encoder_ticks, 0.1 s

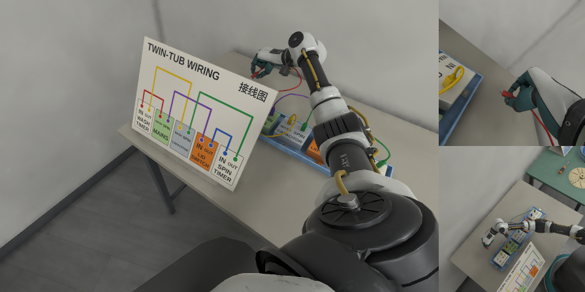R joints 38 53 61 79 -58 -47, 585 -583 84, 38 4 -92, 89 27 38, 2, tips 17 35 124, 16 58 125, 7 45 65, -10 42 58, -21 41 52. Torso joints 315. Base. Camera 83 -49 557, 48 -36 -80, -56 -83 3
2485,2645,2748,2947,1390,1517,2,17,35,124,16,58,125,7,45,65,-10,42,58,-21,41,52,315,0,0,2048

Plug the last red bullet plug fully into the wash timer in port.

2508,2646,2732,3028,1322,1317,0,18,47,121,18,46,121,7,45,63,-10,42,57,-22,42,51,315,0,0,2048
